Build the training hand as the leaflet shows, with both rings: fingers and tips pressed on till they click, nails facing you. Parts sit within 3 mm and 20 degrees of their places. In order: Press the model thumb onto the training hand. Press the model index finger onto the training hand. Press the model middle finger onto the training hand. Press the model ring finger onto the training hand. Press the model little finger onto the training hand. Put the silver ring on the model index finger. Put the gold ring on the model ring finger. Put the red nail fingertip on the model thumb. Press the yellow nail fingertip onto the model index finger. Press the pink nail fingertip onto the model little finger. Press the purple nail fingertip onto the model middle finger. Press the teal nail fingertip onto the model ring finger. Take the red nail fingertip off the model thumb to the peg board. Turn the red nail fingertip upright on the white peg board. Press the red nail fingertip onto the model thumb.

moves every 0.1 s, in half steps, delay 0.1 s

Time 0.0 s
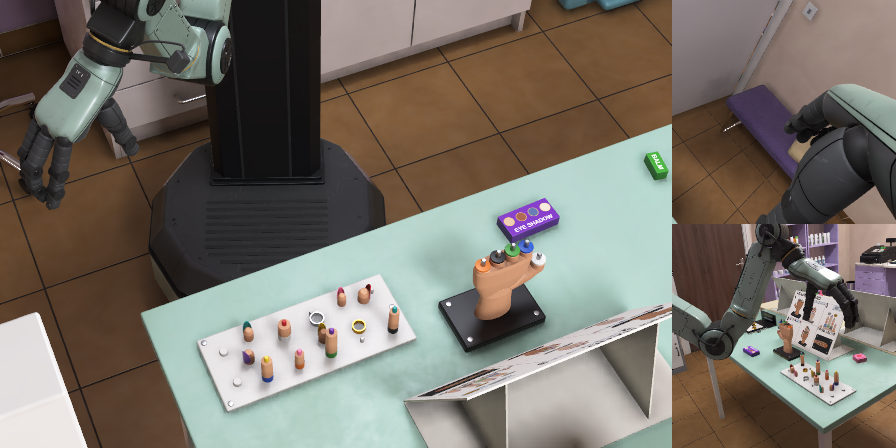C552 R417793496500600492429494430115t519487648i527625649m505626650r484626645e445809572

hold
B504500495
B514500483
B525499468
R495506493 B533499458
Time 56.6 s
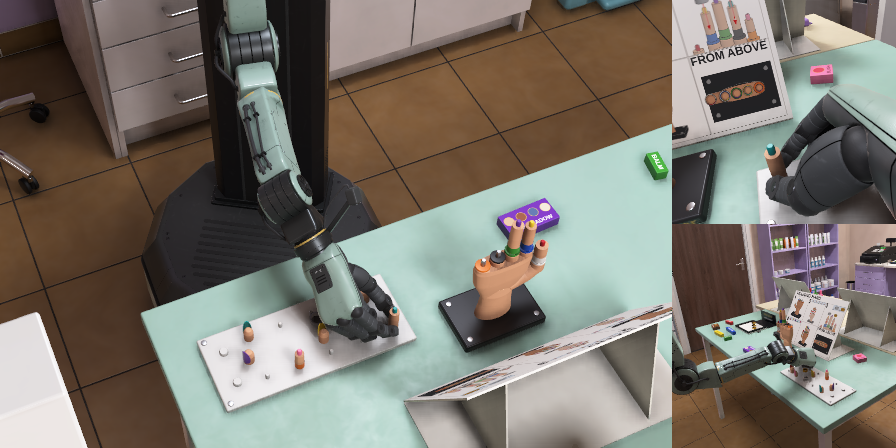C552 R523881492571571496494500400001t520542648i521573650m508552586r487548576e463844609

R500492498m500500496r500500497
R500486498m500500496r500500497
R500480500m500500496r500501497
R500472500
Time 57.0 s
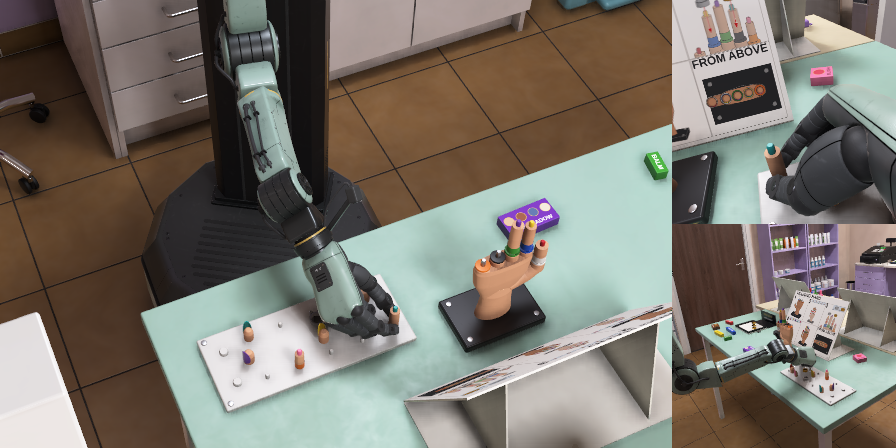C552 R523878492571571496494500400001t520543648i522573650m508553581r487548572e463844609

R500470500m500500497r500501497
R500470500m500501497r500501497
R500474500
R500484500
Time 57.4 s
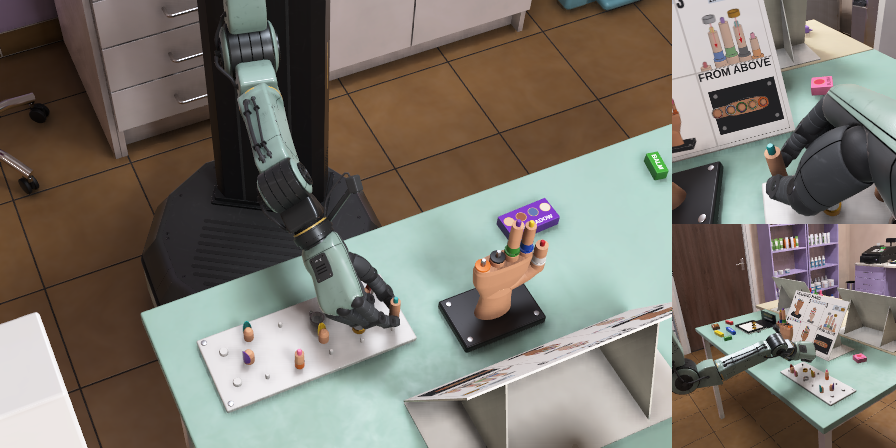C552 R523872492571571496494500400001t520543648i522573650m508553577r487550569e463844609

Rm500501499r500502499
hold
hold
R504484500
R508468500
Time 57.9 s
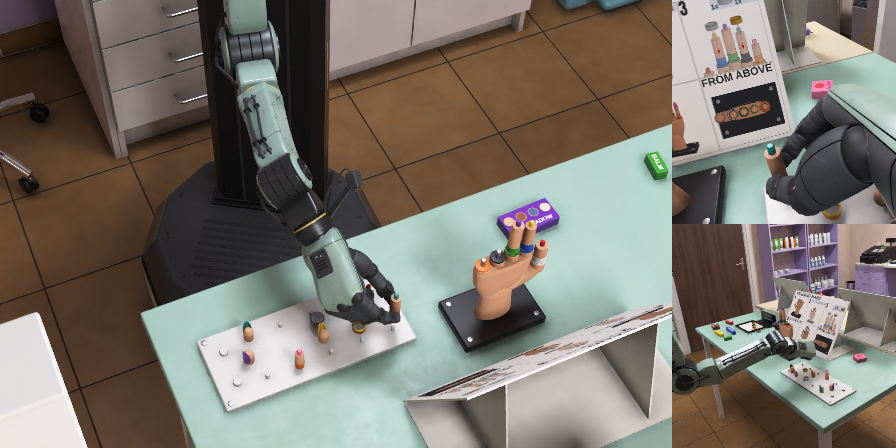C552 R523870492571571496494500400002t520543648i522573650m508555576r487552568e463844608

R516460503
R524456505500498500500
R532452506500494500500
R538448506500490500500
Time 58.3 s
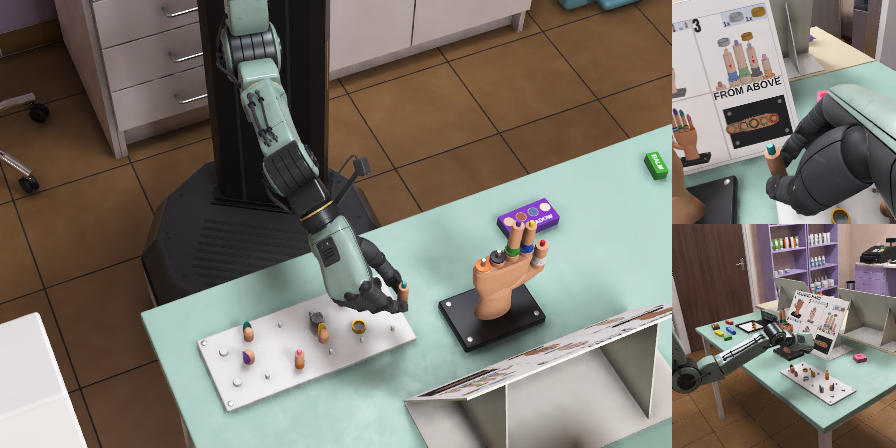C552 R527862493571571496495500400002t520543648i522573650m508555576r487552568e464843607

R546442507500486500500
R552438509500484500500
R556440509500484500500
R556442509500484500500
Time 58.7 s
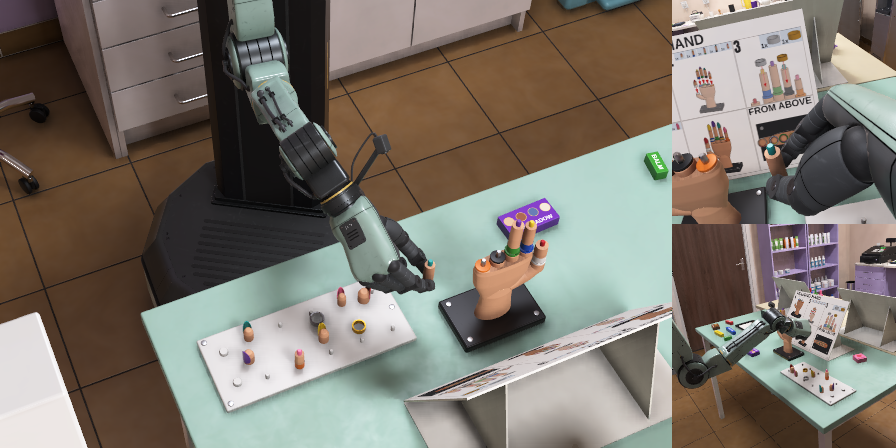C552 R538848495570571504506500400002t520543648i522573650m508555576r487552568e469841599

R554448509502486498500
R552454509502488498500
R550462509500488500500
R546468507500490500500
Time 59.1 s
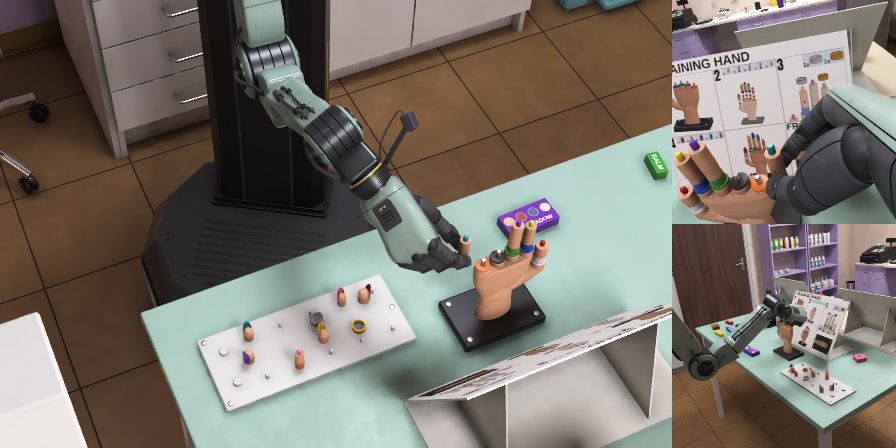C552 R549838497570571511515500401002t520543648i522573650m508555576r487552568e473838593

R542474508500492500500
R538482508
R532498506
R522510505
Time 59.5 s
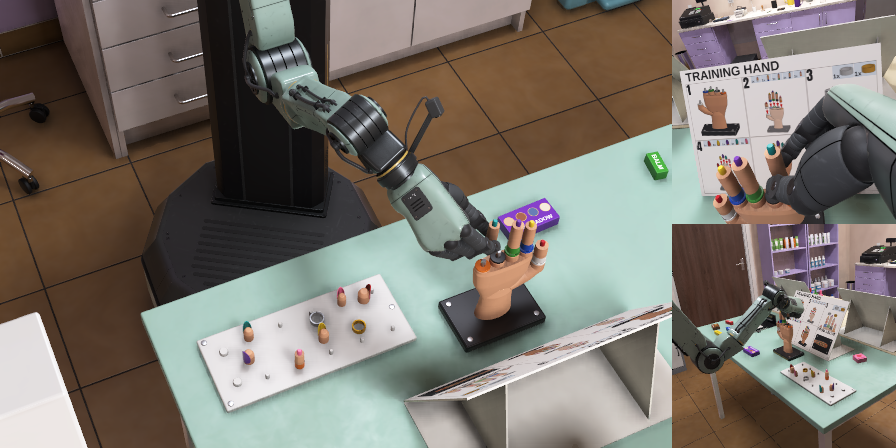C552 R559832499569571514520500402002t520543648i522573650m508555576r487552568e478836589

R512516503
R502518500
R498512500
R498504500
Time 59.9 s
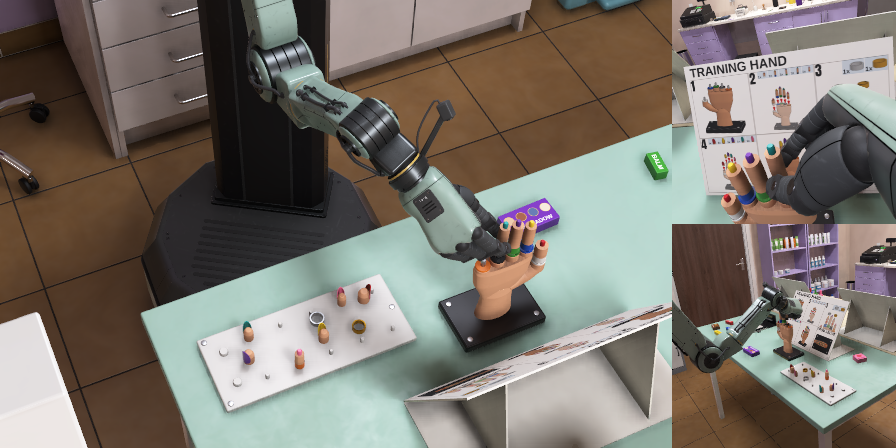C552 R562836500569571515520500402002t520543648i522573650m508555576r487552568e478836590

hold
R500500500
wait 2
R502500500498500498500
R502502500
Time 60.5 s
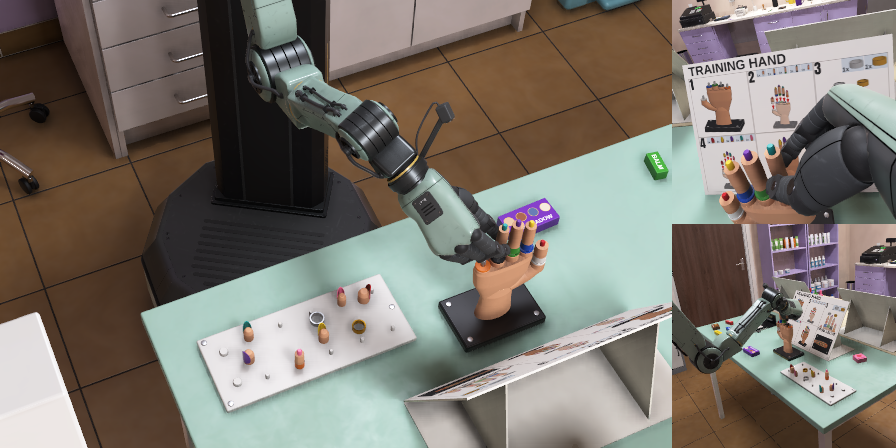C552 R562836500570570514520499402002t520543648i522573650m508555576r487552568e478836590

R500506502
R500506500t502512497
R500506500
R500506500
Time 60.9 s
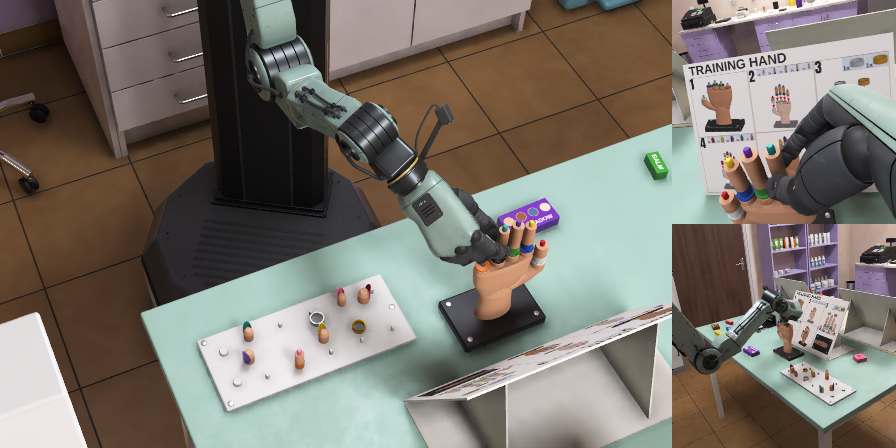C552 R562837500570570514520499402002t520543649i522573650m508555576r487552568e477837591

R500508500
hold
hold
hold
R500504500t502518494i503483494
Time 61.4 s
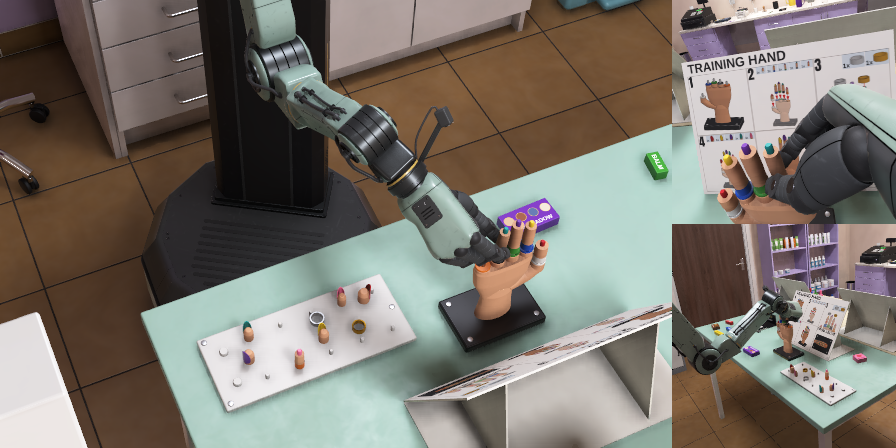C552 R562838500570570514520499402002t521543649i522573650m508555576r487552568e477837591

R500508500t502520492i503481493
R500508500t502521492i503480493
R500508500
R500510500
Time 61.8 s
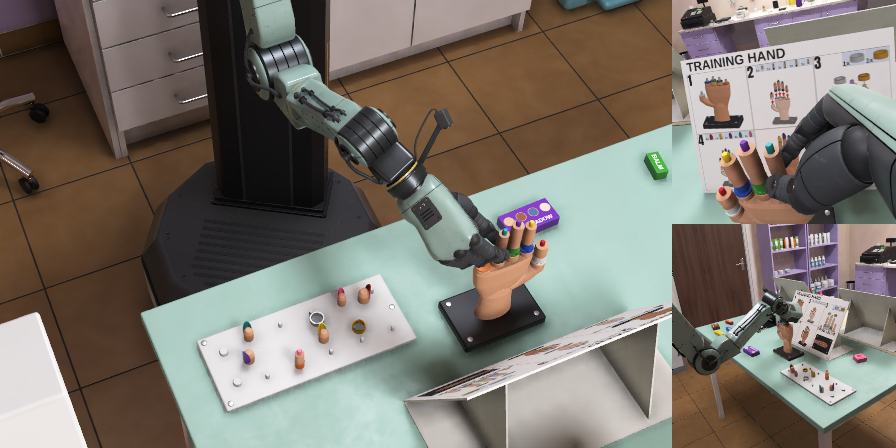C552 R562840500570570514520499402001t521543648i522572650m508555576r487552568e477837592

R500512500
R502518500
R502522500
R502524500
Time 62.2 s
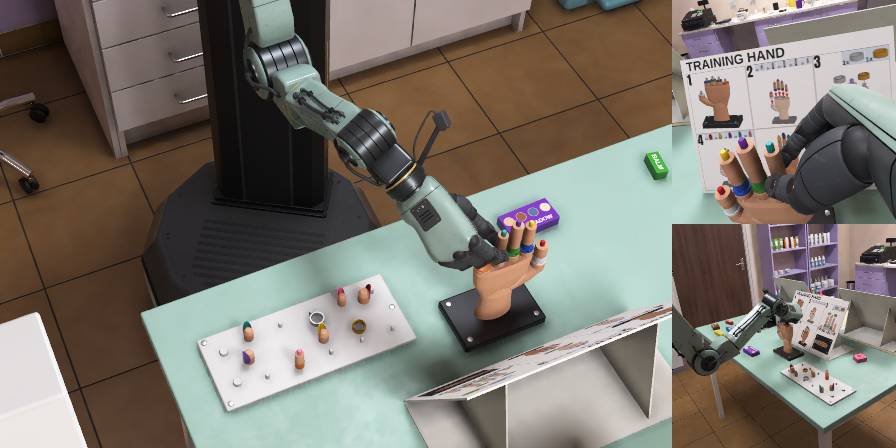C552 R562840500570570513520498402001t522543648i522572650m508555576r487552568e477837592

R502526500
hold
hold
R504518500
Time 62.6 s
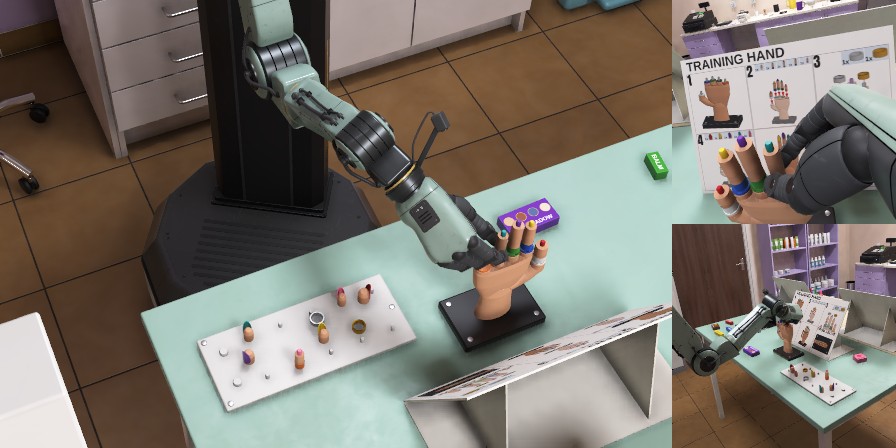C552 R561841500571569513520498402001t523543648i522572649m508554576r487552568e476837592

R504510500
R504504500
R502498500
R502494500
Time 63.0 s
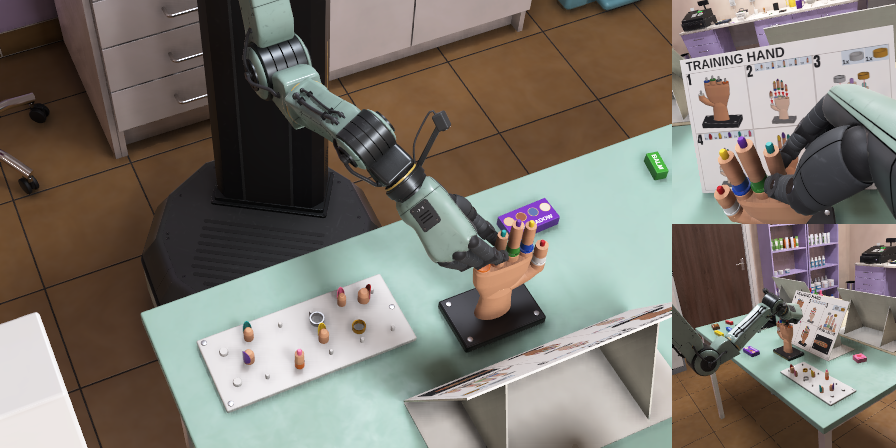C552 R562840500570570514520499402001t521543648i522572649m508554576r487552568e477837592

R502494500
R502494500
hold
hold
Rt501511497i501490497
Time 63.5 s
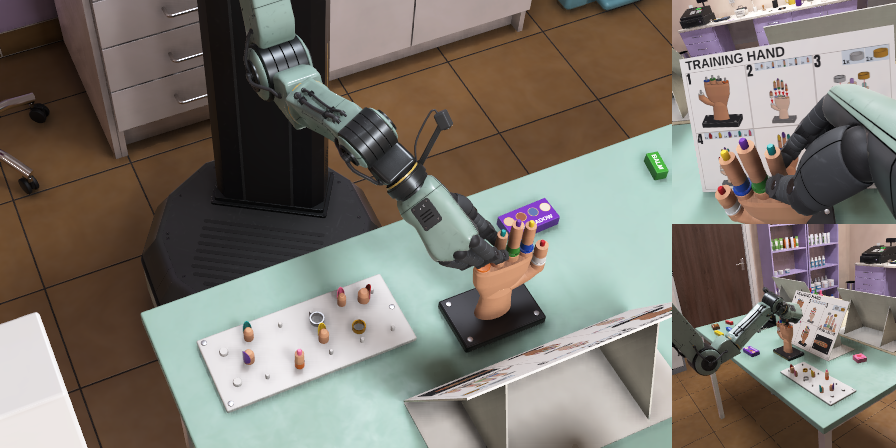C552 R562840500570570514520499402001t520543648i521572650m508554576r487552568e477837592

Rt501500500i500499500
Rt500499500i500501500
hold
Rt501500500i500501500
Ri500501500
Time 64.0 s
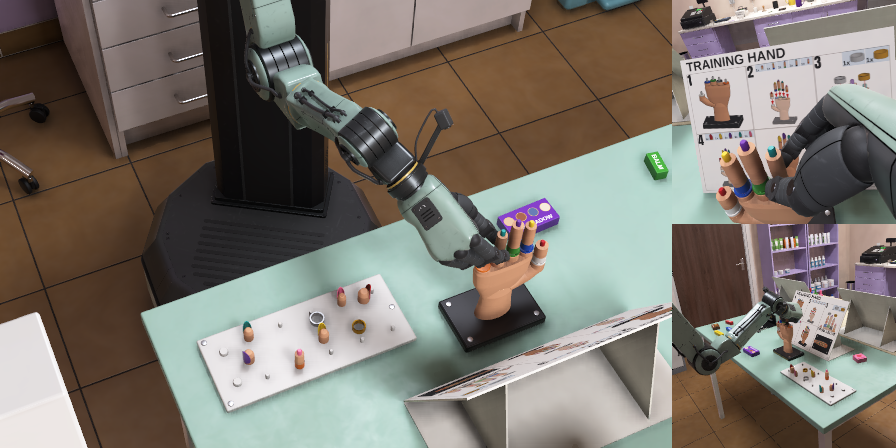C552 R562840500570570514520499402005t519540649i521574650m508554576r487552568e477837592

Rt501496500i500505500m500500501r500500501
Rt500492499i499506500m500501504r500498505
Rm500498508r500499506
Rt499496500i499501500m500498509r500499506
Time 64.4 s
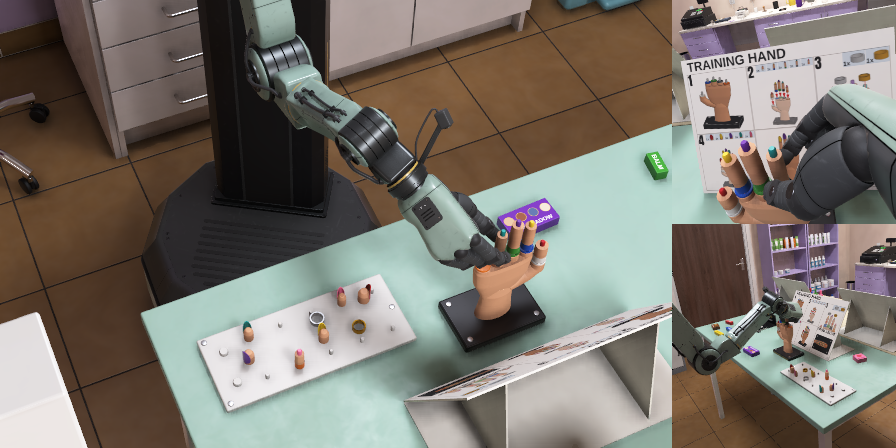C552 R562839500570570514520499402012t520535648i521579650m508555578r487551570e477837592

Ri500499500m500499507r500499506
Rr500498505
Rt500501500m499500503r500498504
hold
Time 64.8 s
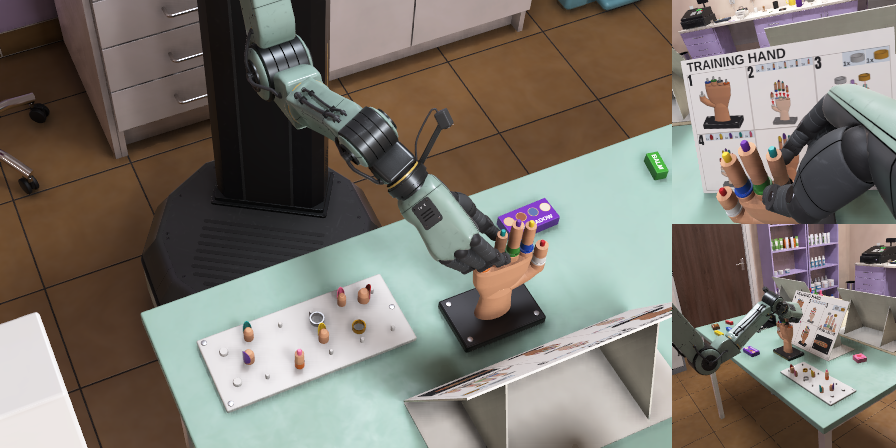C552 R562839500570570514520499402014t519533649i520579650m508553587r487549578e477837592

Rm500500502
R492494500m500500502r500500501
R480486497
R466484494
R454490493500502500500
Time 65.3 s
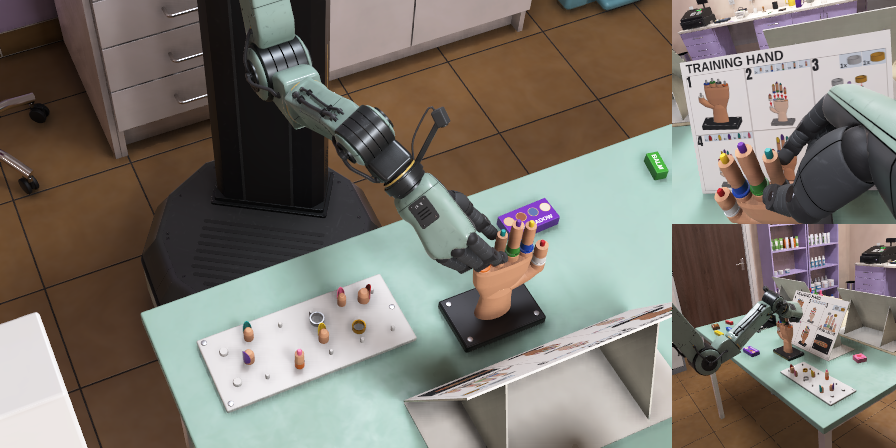C552 R559838500570570514520499402013t519533649i521579650m508552590r487548580e476837591

R440498493500508502500
R432506494502516502500
R428514494500524502500
R426520496500532502500
